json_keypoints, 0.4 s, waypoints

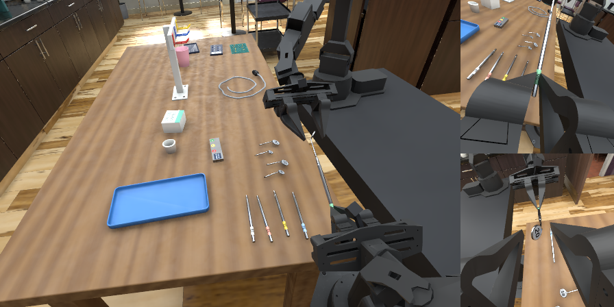R 321 -74 992, 3 87 -49, 100 0 7, 38. L 331 67 924, -5 -90 -44, -100 5 2, 5. Camera 537 320 1315, -10 -76 -64, -98 19 -7
{"right": {"points": [316.7, -179.2, 1050.2, 292.0, -74.3, 990.0, 349.4, -74.4, 993.9]}, "left": {"points": [336.9, 174.9, 976.0, 318.3, 67.7, 923.8, 343.0, 66.5, 923.3]}}

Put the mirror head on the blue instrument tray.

{"right": {"points": [314.0, -179.7, 1052.1, 298.0, -64.4, 1011.2, 338.5, -85.4, 976.3]}, "left": {"points": [336.8, 174.7, 976.1, 320.4, 67.4, 924.0, 340.7, 66.5, 923.5]}}
